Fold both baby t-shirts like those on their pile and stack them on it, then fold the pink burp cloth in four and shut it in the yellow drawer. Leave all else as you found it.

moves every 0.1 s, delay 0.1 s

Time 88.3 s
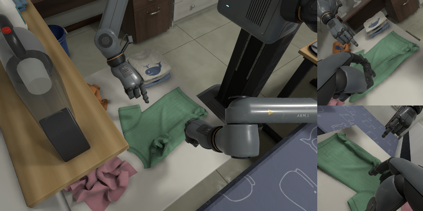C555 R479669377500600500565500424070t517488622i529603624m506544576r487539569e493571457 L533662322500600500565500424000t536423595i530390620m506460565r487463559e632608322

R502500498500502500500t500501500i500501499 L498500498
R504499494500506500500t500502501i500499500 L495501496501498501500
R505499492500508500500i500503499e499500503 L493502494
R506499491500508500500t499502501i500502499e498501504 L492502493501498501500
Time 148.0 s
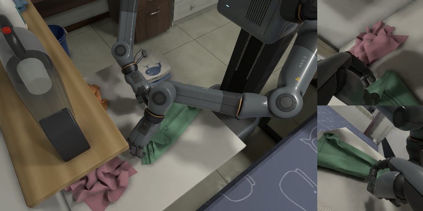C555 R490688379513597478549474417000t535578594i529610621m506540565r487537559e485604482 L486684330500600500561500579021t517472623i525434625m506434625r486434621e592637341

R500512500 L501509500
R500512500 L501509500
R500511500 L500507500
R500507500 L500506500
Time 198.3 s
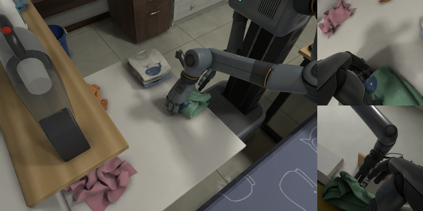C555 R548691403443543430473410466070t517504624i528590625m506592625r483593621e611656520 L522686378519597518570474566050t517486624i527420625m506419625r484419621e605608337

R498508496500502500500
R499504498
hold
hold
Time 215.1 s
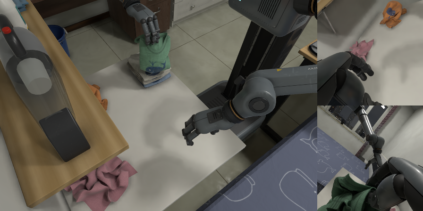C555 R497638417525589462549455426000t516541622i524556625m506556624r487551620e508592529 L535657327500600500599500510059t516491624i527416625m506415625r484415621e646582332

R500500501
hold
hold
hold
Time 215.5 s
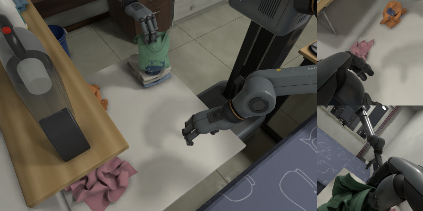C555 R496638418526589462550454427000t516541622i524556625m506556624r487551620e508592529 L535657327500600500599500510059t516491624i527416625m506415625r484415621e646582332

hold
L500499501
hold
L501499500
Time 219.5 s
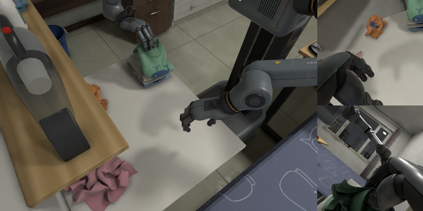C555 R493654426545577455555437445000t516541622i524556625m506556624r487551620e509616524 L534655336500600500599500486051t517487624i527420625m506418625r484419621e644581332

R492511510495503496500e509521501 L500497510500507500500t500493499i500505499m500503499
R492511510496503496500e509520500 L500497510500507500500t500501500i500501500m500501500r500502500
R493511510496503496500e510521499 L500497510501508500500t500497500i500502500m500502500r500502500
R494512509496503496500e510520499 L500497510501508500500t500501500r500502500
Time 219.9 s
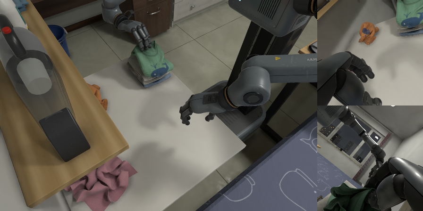C555 R489658430548571448548429448000t516541622i524556625m506556624r487551620e513625525 L534654341500600500597500475043t517482623i526424624m506420624r485421621e643581332

R494512508496503496500e508516498 L500497509500508500500t500499500m500501500r500502500
R494511508496503497500e507514498 L500497508500508500500t500494500i500503500m500502500r500502500
R495511507496503497500e507513497 L500497508500507500500t500501500i500501500m500501500
R496511506497503497500e507512497 L499498508500506500500t500496500i500503500m500502500r500502500
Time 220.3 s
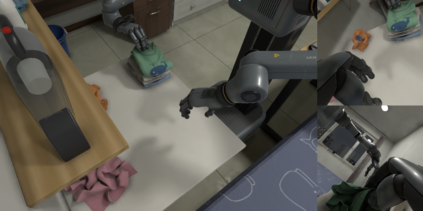C555 R487663434549564441541424451000t516541622i524556625m506556624r487551620e517632525 L534652345500600500593500464041t517481624i526425625m506422624r485424621e642581331

R496510505497502498500e506511496 L499499507500506500500t500501500i500501500m500502500
R497509504497502498500e505510496 L500499506500506500500t500498500i500501500m500501500r500502500
R497509504497502498500e505508496 L500498505500506500500t500494499i500503500m500502500
R497509504498502498500 L499498506500505500500t500499500i500501500m500504500r500502500
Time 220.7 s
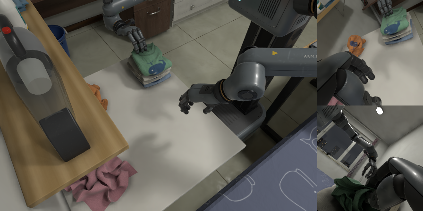C555 R485667436549560436536420453000t516541622i524556625m506556624r487551620e519637523 L534652348500600500589500455038t517480624i526427625m506424624r485426621e641581331

R497509504498502498500 L499499506500504500500t500498500i500502500m500501500
R498509503498502498500 L500499505500504500500t500501500m500501500r500502500
R498508503498502499500 L500499504500505500500t500499500
R498508502498502499500 L499499504500504500500t500495499i500503499m500502499r500502500
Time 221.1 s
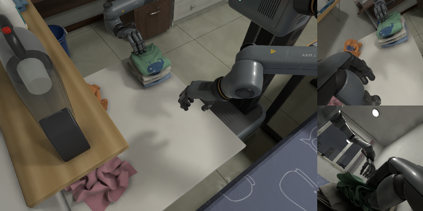C555 R484671437549556433532417455000t516541622i524556625m506556624r487551620e521640521 L534651350500600500586500449033t517477623i526429625m506426624r485428621e640581331

R499508502 L499499504501504500500t500501500i500500501m500501500
R499507502499501499500 L499499503500503500500t500497500i500502500m500501500
L500499502500502500500t500502500i500499500
Rt502509497i499492497m500497499 Lm500502501
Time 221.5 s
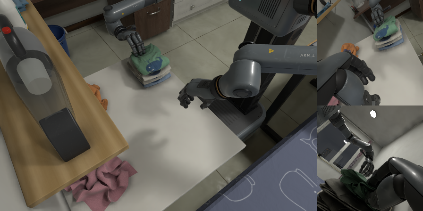C555 R483674438548553430530415456000t516542622i524556625m506557624r487551621e521641520 L533651352500600500583500444030t517475623i526430625m506427624r485430621e638582331

Rt502511496i499490496m500496499 Lt500502500i500499500
Rt502513495i499489495m500495498 L499501500m500502500
Rt503515494i499488495
Rt503517492i499486494m500494497
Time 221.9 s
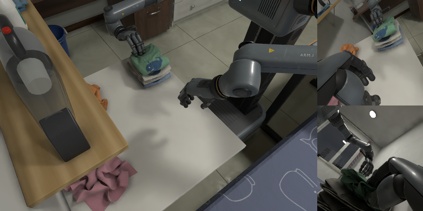C555 R483674438548553430530415456000t516543622i524557625m506557624r487551621e521641520 L533651352500600500582500443030t517476623i526430625m506430625r485430621e638582331

Rt503518492i499485494
R500502500500500500500 L499500502500499500500m500499500r500499500
L497500505
L495500507500498500500t500502500i500499500
L494500508500498500500
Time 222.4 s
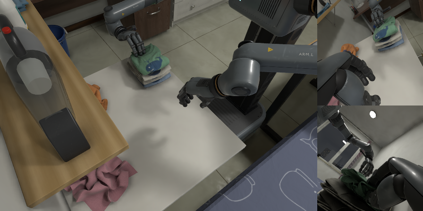C555 R483674438548553430530415457000t516543622i524557625m506557624r487551621e521641520 L533651353500600500583500444030t517476623i526430625m506429625r485429621e638582331

L494499509500497500500i500498500m500499500r500499500
L494499511500497500500e493495501
L493500512500497500500t500502500i500498500m500498500r500498500e492495501
L492500512500496500500e493499500
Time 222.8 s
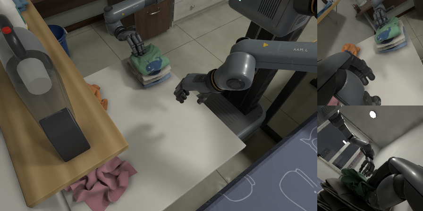C555 R483674438548553430530415457000t516543622i524557625m506557624r487551621e521641520 L530651358500600500585500448034t517478623i526428625m506428625r485428621e636581331

L492500513500495500500t500503500i500498500m500497500r500497500
L492501513500495500500m500498500r500498500
L491500514500495500500t500503500i500497500m500497500r500497500
L491500516500495500500
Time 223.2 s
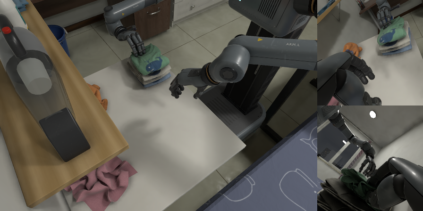C555 R483674438548553430530415457000t516543622i524557625m506557624r487551621e521641520 L526651363500600500589500454039t517481623i526426625m506425625r485425621e632581331

L490500516500494500500t500503500i500497500m500497500r500497500
L490500517500493500500
L490500517500493500500t500503500i500497500m500497500r500497500
L489500518500492500500
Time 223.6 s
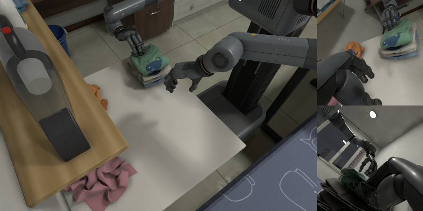C555 R483674438548553430530415457000t516543622i524557625m506557624r487551621e521641520 L522651370500600500593500463045t517484623i526423625m506422625r485422621e628582331

L489500519500492500500t500503500i500497500m500497500r500497500
L489500519500491500500
L488500520500491500500t500504500i500497500m500497500r500497500
L488501520500490500500e481506503
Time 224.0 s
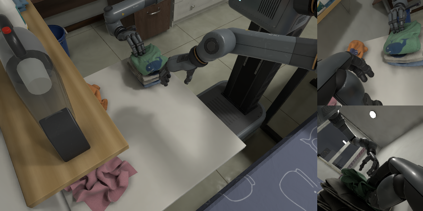C555 R483674438548553430530415457000t516543622i524557625m506557624r487551621e521641520 L518650379500600500597500475051t517487623i527420625m506419625r484419621e621584331

L488501520500490500500t500504500i500496500m500497500r500496500e480506504
L488500521500490500500e479506505
L488500522500489500500t500504500i500496500m500496500r500496500e478507506
L487501523500488500500e474507509
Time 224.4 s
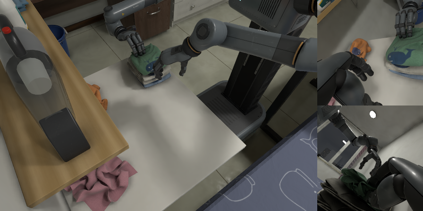C555 R483674438548553430530415457000t516543622i524557625m506557624r487551621e521641520 L512651388500600500599500490059t516491623i527416625m506416625r484415621e612587333

L486502525499486500500t500504500i500496500m500496500r500496500
L485504527499484500500m500497500
L485507528500482500500t500504500i500496500m500496500r500496500
L485507528500481500500t500504500i500496500m500496500r500496500
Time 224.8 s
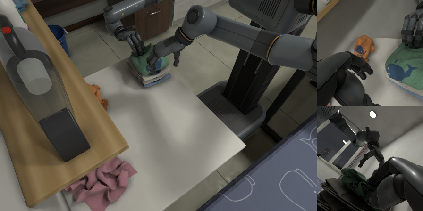C555 R483674438548553430530415457000t516543622i524557625m506557624r487551621e521641520 L506652399500600500599500512067t516495623i527411625m506411625r484411621e599591338

L486508528500481500500t500504500i500496500m500496500e464508526
L486509526500482500500t501504500i500496500m500496500r500497500
L488510523500484500500t501504500i500497500m500496500r500496500
L489509520499486500500i500497500
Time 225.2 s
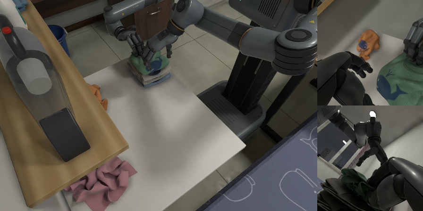C555 R483674438548553430530415457000t516543622i524557625m506557624r487551621e521641520 L500656410500600500592500539077t517500623i528406625m506406625r483407621e584595349

L492509516499489500500t500503500m500497500r500497500
L494510512500492500500
L496510507500495500500i500499500m500499500
L498509502
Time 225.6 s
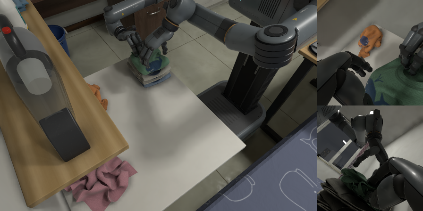C555 R483674438548553430530415457000t516543622i524557625m506557624r487551621e521641520 L497660417500600500585500553084t517504623i528404625m506403625r483403621e576599358

L500510501
L500510500
L500510500
L500510500e499501501
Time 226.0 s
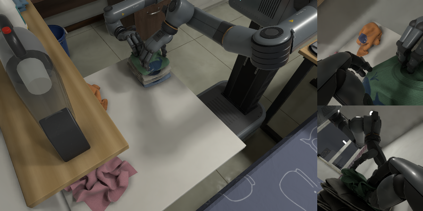C555 R483674438548553430530415457000t516543622i524557625m506557624r487551621e521641520 L497664417500600500584500554084t517504623i528403625m506403625r483403621e575601360

L500510500
L499509500
L500509500
L500509500
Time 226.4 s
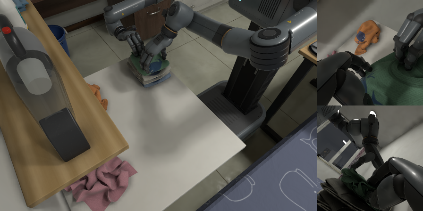C555 R483674438548553430530415457000t516543622i524557625m506557624r487551621e521641520 L497668417500600500585500553084t517504623i528403625m506403625r483403621e575602360

L500509500
L500509500
L500508500
L500508500
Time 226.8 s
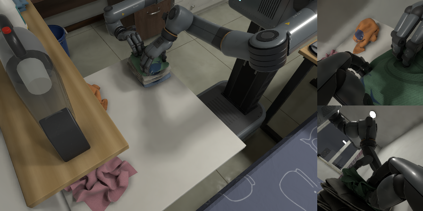C555 R483674438548553430530415457000t516543622i524557625m506557624r487551621e521641520 L497671417500600500585500553084t517504623i528403625m506403625r483403621e575604361

L500508499
L500507499501500499500
hold
Lt500499501
hold
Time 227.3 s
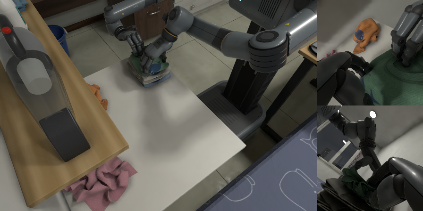C555 R483674438548553430530415457000t516543622i524557625m506557624r487551621e521641520 L497671417499600499584502554084t517504623i528403625m506403624r483403621e575605361

hold
R500500499 Lm500499501
R500499498t503513495i499489496m500495498r500501500
R500498498t502501499i500496498m500499499r500505501
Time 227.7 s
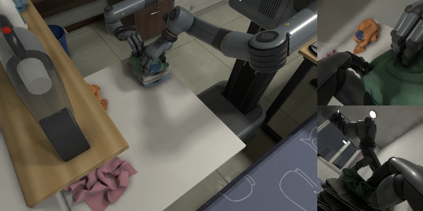C555 R483674438548553430530415457000t516543622i524557625m506557624r487551621e521641520 L497671417498600499584502554084t517504624i528403625m506403624r483403621e575605361

R500498499t501493501i500501499m500502500r499507500 Lt499499500
R500498499t501489502i500505500m500505501r499508500
R500498499m500504501
R500498499t500489501i501505500m500504500r500505500 Lt500499499
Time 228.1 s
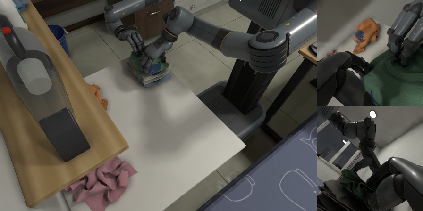C555 R484673438548553430530415456004t517538622i525558624m506559624r486558621e521641521 L497671417499600499584502554084t517503624i528403625m506403624r483403621e575605361

R499499499t500490501i500502500m500502500 Lm500499501
R499500499t500489501i500503500m500503500r500503500
R499500500t500490501r500502500 Li500501500
R498501501t500490501
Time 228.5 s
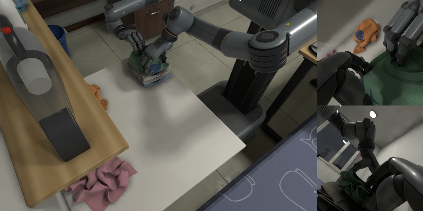C555 R484672437548553430530415456015t517531623i525563625m506563625r486563621e522641521 L497671417498600499584502554083t517503623i528403625m506403624r483403621e575605361

R497501502r500501500 Lt500500501
R496502504t500491501
R495502506
R493502508t499492502 Lm500498501
